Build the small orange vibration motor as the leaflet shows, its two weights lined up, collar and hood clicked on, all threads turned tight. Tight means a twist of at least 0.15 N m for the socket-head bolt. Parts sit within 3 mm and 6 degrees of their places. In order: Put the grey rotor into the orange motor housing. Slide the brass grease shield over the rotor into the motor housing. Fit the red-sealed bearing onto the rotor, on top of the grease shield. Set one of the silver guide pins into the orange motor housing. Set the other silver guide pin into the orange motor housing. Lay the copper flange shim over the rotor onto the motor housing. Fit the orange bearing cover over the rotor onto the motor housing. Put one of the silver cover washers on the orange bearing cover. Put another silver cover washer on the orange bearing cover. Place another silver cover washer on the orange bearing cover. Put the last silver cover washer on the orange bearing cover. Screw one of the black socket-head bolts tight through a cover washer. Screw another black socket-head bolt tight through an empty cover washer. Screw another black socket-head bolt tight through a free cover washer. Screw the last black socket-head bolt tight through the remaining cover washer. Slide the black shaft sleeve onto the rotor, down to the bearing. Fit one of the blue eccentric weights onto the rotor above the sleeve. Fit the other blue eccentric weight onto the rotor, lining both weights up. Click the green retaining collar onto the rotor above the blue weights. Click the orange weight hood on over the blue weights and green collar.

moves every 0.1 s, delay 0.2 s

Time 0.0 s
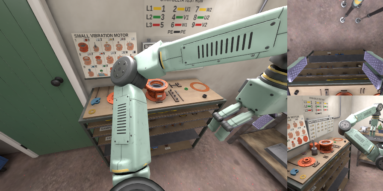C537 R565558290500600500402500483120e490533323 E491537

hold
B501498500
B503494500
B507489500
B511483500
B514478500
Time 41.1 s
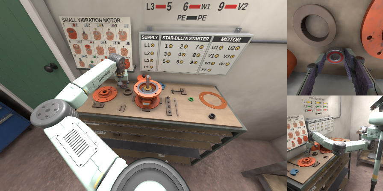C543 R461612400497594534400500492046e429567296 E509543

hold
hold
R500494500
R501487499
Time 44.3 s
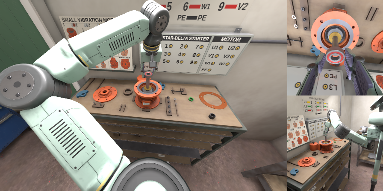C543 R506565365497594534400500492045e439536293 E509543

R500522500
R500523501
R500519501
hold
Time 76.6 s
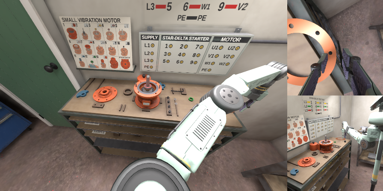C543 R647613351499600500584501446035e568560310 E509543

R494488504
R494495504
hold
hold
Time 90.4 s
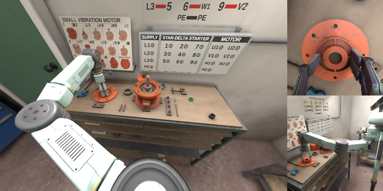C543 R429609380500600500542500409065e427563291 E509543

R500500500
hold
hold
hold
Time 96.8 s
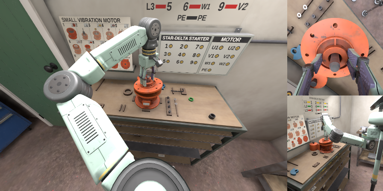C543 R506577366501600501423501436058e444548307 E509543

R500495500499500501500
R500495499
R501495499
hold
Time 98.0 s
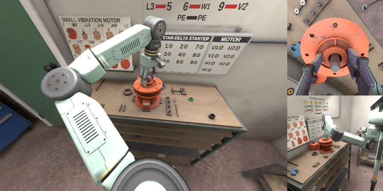C543 R507575365491599508424498436058e446543306 E509543

R501484499
R501479499
R500476499501500500500
R500475499
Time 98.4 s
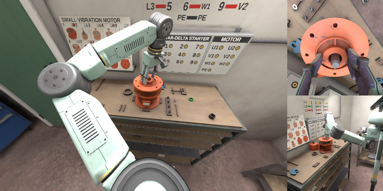C543 R507571365487598511424497435058e447540305 E509543

R500477499
R500479499
R500485499
hold
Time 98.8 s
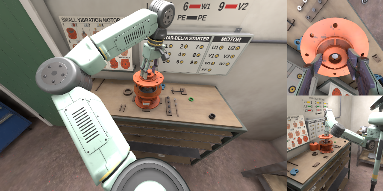C543 R507563365487598512424498435058e450536305 E509543

hold
hold
hold
hold
hold
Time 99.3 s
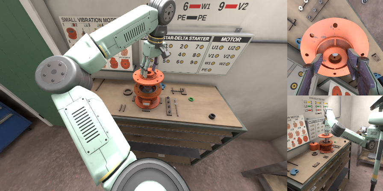C543 R507562365487598512424498435058e450536305 E509543

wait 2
R501504499500499502500
R502512500501497503500
R502516501501496504500
R502514500500497503500
R502509499500499502500
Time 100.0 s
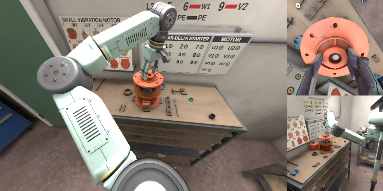C543 R507569366483598512426495433058e450537306 E509543

R501504499
R500501499
R500500499
R500499499
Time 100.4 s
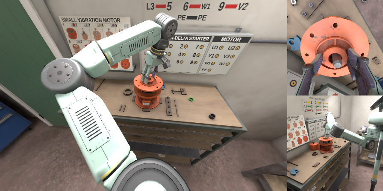C543 R508574366481597512427494432058e450538307 E509543

R500498499
hold
R501495498
hold
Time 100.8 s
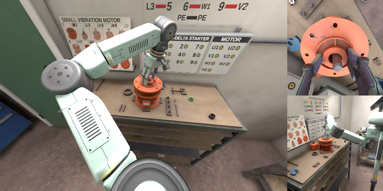C543 R507575366481597512427494432058e449539307 E509543

hold
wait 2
R500494499500501500500
R499495498500502500500
R499495498500503501500
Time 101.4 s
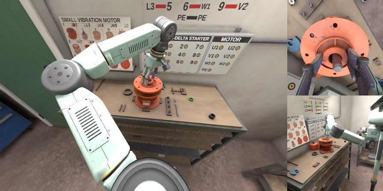C543 R508575366481597512427494432058e449539307 E509543

R499495498500503501500
hold
hold
hold
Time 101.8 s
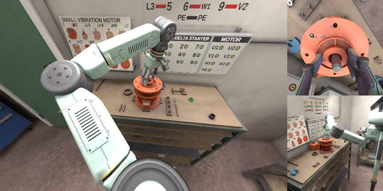C543 R507575365481597512424493435058e449540306 E509543

R500495498501500499500
hold
R499496499500501498500
R499497500499501497500
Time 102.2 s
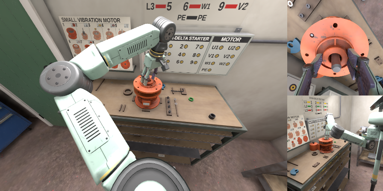C543 R507576365482598513424495435058e448540306 E509543

R499497499500500497500
R500496499
R501497499
R501499499500500500500
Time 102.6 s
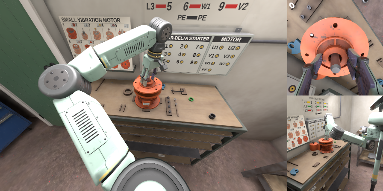C543 R507576365486598512424497436058e446542305 E509543

R500500499
R500500499
hold
hold
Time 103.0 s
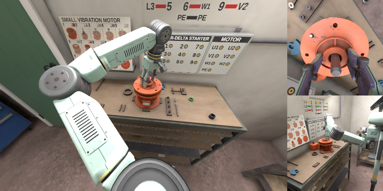C543 R507579366487598512424497436058e446543306 E509543

hold
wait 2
R500496499
R500498499
R500500499
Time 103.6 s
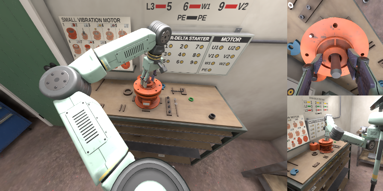C543 R507579366487598512424497436058e446543306 E509543

R500500499
R500499499
R500499499
R500500499
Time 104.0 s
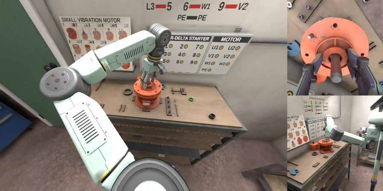C543 R507581366487598512424498436058e445544306 E509543

R500502499
hold
R500495499
hold
hold
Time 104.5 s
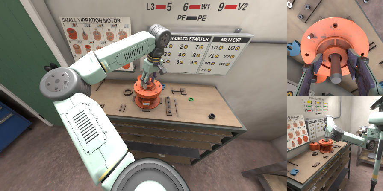C543 R507581366487598512424498436058e445544306 E509543

hold
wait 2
R500499500500500500510
R500499499500500500509
R500500499
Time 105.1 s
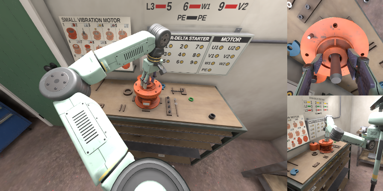C543 R507581366487598513424498436059e445544306 E509543

hold
hold
hold
hold
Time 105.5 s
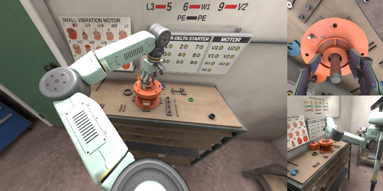C543 R507581366487598512423498436067e445544306 E509543

hold
R500500501
R500501501
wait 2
R500486500
R500471500500500500466
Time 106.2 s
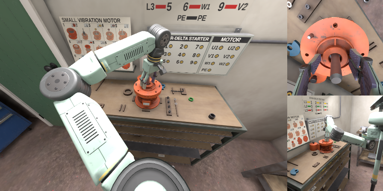C543 R507581366487598512424498436067e445544306 E509543

R502458499499502500500
R505453499498506500500
R517461497495519499500
R528477494492533498500
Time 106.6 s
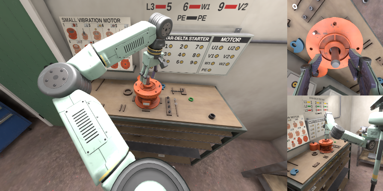C543 R507568366487599512422497437057e450537306 E509543

R536494493491540497500
R540508492491540496500e519512521
R540522491493532496500e514506513
R538534491496521497500e509508510
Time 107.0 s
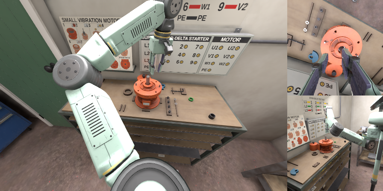C543 R520560363495600505402496482033e458539314 E509543

R534540493499510498500e507514512
R531545494e507518513
R528545494
R528545494
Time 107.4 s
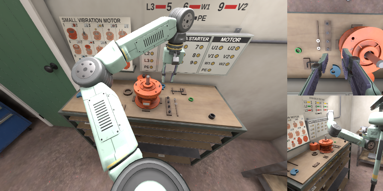C543 R536575360499600500400499509033e462544319 E509543

R528544494
R528544494
R520538496
R512530498
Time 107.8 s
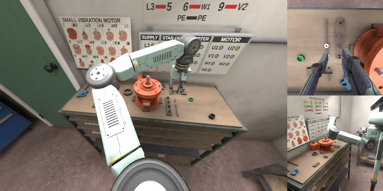C543 R548595358499600500400499509033e467552325 E509543

R506517499
hold
R500500500
hold
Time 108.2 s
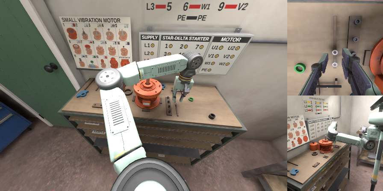C543 R553605357499600500400499509033e469556327 E509543

R500501500500500500489
R500508500
R500516500
R500518500
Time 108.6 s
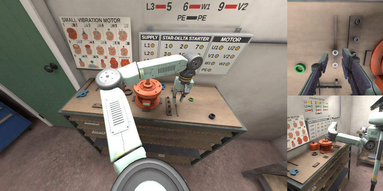C543 R553607357500600500400500509029e469556327 E509543

R499514499
R499507499
hold
hold
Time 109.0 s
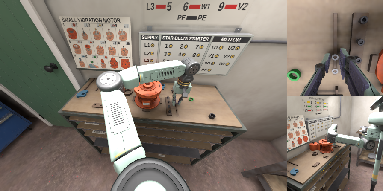C543 R553613357500600500400500509022e468559328 E509543

R501500501500501500490
hold
R500500500
hold
hold
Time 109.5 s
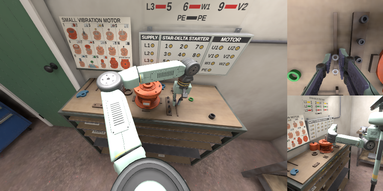C543 R553613357500600500400500510014e468559328 E509543

hold
R500494500
R499488501500498500500
R496483503500489500500
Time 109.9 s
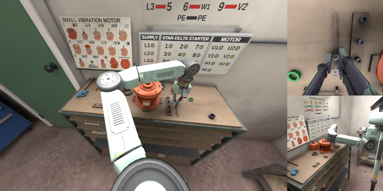C543 R553612357500600500400500510014e468559328 E509543

R491481505499478500500
R487476508499468500500
R484471510500461500500
R483469511500459500500
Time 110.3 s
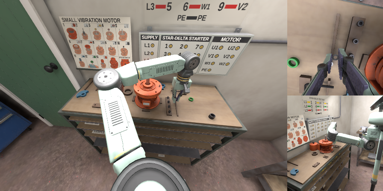C543 R550603359500600500402500479014e467553325 E509543

R483469511500458500500
R483470511500458500500
R483469511500458500500
R483469511500458500500
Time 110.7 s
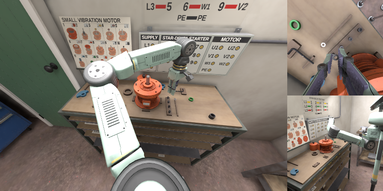C543 R542590364500600500433500426014e464544320 E509543

R483470512500458500500e499488493
R481475513500458501500e498491494
R478481514500458501500e497488492
R474487516500458501500e494497495
